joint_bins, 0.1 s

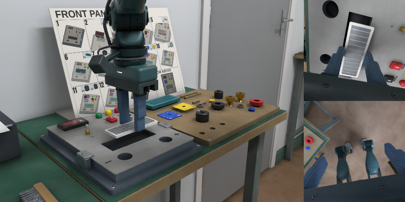R joints 113 26 -91 99 -68 95 -105, 412 -63 270, 0 0 -100, 0 -100 0, 110. L joints 42 118 -76 115 99 -55 -59, 212 543 53, 0 0 -100, 83 56 0, 39. Torso joints 367. Base. Camera -337 581 269, 94 -14 -30, -15 -99 -1

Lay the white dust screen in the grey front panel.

128 128 128 128 128 128 128 255 128 128 125 127 128 131 127 3 128 128 128 128
